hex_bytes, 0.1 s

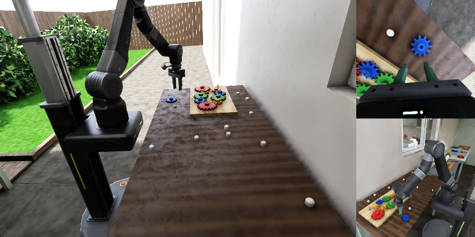R -37 403 1211, -2 100 -2, -65 0 76, 44. Base. Camera 490, -4 46 89, 100 8 0

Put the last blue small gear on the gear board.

88585285D80D7E47EB9A2800800800
